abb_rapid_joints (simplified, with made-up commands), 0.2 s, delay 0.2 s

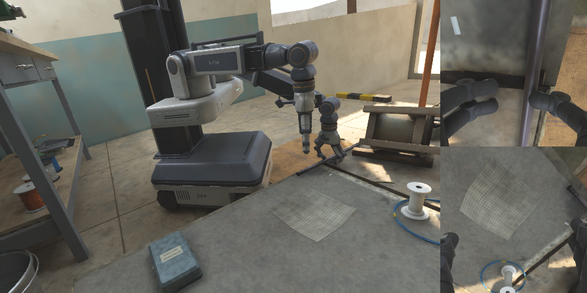R joints 24 88 40 0 -88 -114, 469 -360 239, 0 0 -100, 0 100 0, 126, tips 0 -75 146, 12 74 147, -12 74 147. L joints -27 67 202 0 -67 -16, 557 -88 13, -1 1 -100, -73 69 1, 31, tips 0 24 128, 12 -24 130, -12 -24 130. Torso joints 184. Camera 468 -1070 537, -34 86 -38, 94 30 -17
T_ROB_R: MoveAbsJ [24.4,87.6,39.9,0.0,-87.6,-114.4], v10, fine, tool0;
T_ROB_R: g_MoveTo 126.1;
T_ROB_R: Set_thumb [0.0,-74.9,145.6];
T_ROB_R: Set_index [11.5,73.6,146.8];
T_ROB_R: Set_middle [-11.5,73.6,146.8];
T_ROB_L: MoveAbsJ [-27.1,66.7,202.1,-0.2,-67.3,-16.2], v10, fine, tool0;
T_ROB_L: g_MoveTo 30.5;
T_ROB_L: Set_thumb [0.0,24.1,128.4];
T_ROB_L: Set_index [11.5,-23.6,130.4];
T_ROB_L: Set_middle [-11.5,-23.6,130.4];
Set_torso [183.8];

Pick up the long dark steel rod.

T_ROB_R: MoveAbsJ [24.4,87.6,39.9,0.0,-87.7,-114.4], v10, fine, tool0;
T_ROB_L: MoveAbsJ [-26.1,66.8,199.4,0.3,-66.9,-17.3], v60, fine, tool0;
T_ROB_L: g_MoveTo 34.5;
T_ROB_L: Set_thumb [0.0,27.4,131.8];
T_ROB_L: Set_index [11.5,-23.7,130.3];
T_ROB_L: Set_middle [-11.5,-23.7,130.3];
